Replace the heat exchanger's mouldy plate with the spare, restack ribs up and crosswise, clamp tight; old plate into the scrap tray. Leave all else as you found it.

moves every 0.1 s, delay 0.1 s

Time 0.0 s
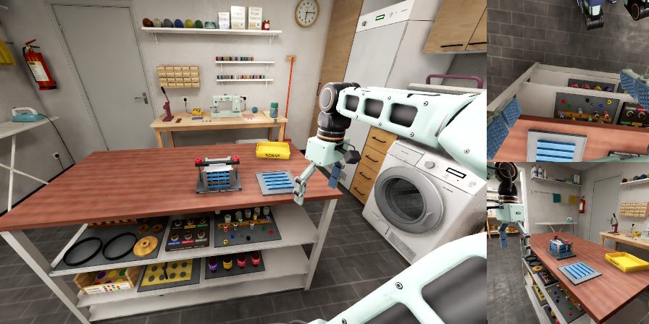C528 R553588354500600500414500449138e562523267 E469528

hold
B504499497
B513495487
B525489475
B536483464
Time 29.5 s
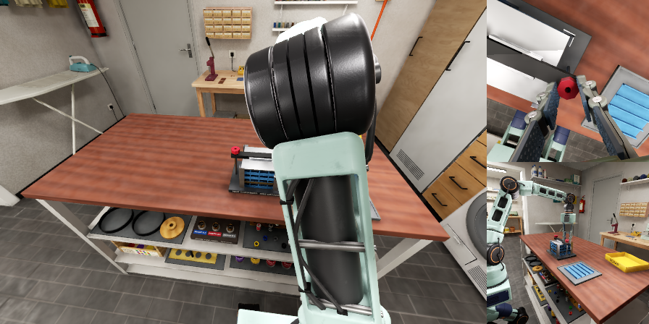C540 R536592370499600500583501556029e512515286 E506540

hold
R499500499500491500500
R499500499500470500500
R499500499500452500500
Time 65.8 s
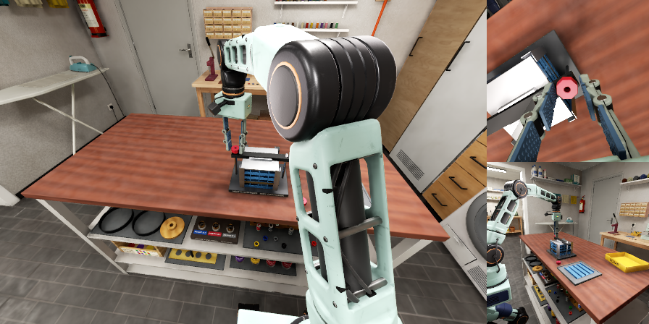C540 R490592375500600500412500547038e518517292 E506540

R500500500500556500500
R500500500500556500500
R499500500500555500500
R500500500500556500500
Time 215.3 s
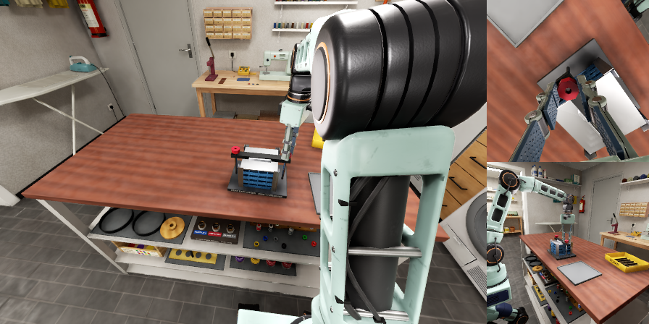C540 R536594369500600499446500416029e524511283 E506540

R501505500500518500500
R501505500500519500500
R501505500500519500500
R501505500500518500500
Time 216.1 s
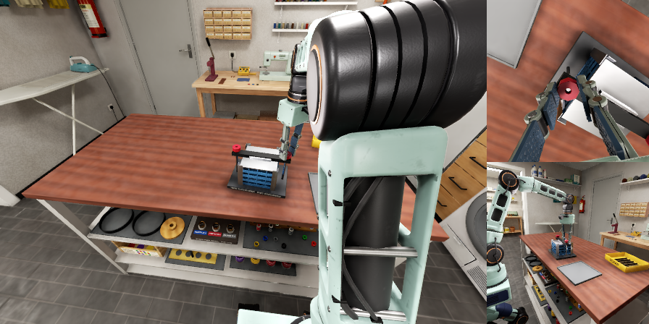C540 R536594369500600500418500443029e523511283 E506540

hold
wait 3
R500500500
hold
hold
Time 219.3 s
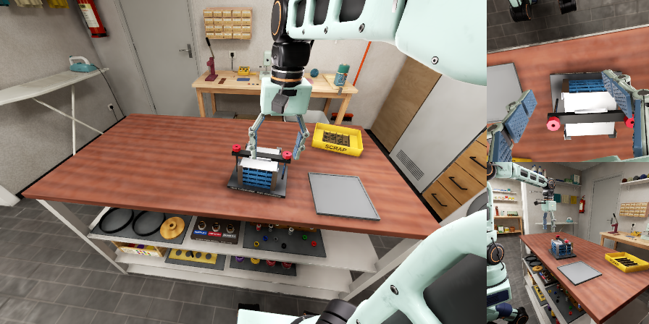C540 R519574341500600499400500501100e535504255 E506540

hold
hold
hold
hold
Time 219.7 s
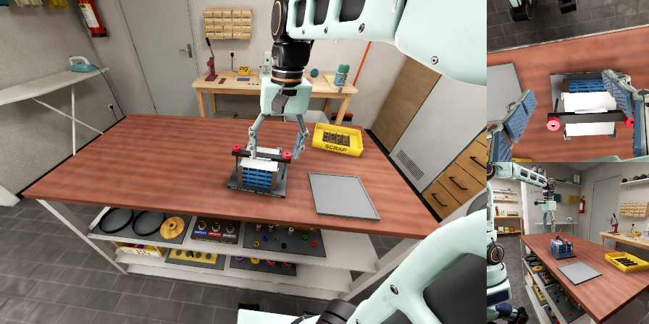C540 R519574341500600499400500501100e535504255 E506540

done
